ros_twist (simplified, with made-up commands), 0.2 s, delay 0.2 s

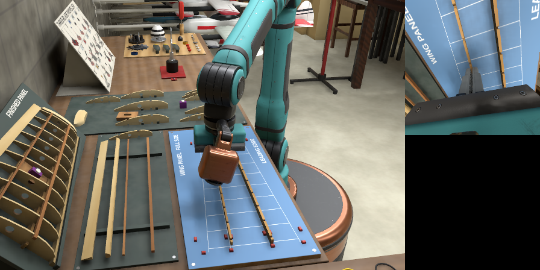R 361 446 25, 1 0 -100, -99 10 -1, 3. Camera 536 1162 538, -16 -86 -49, -98 19 0

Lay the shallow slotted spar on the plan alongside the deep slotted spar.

twist: {linear: {x: 0.002, y: 0.000, z: -0.020}, angular: {x: 0.00, y: 0.00, z: 0.00}}
gripper: {position: 0.000}
